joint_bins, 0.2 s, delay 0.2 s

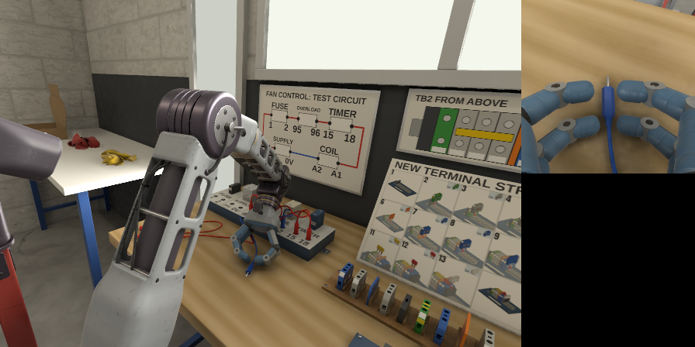R joints -15 24 102 -7 101 -98, 661 62 819, -67 -30 -68, -41 91 0, 18, tips 19 -19 131, 18 15 130, -18 15 131, -18 -16 131. Torso joints 128. Base. Camera 247 -312 1246, 72 62 -32, 66 -75 5

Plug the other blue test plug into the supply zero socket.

128 128 128 128 128 128 10 128 130 128 128 126 128 128 126 128 128 130 128 128 128 128 128
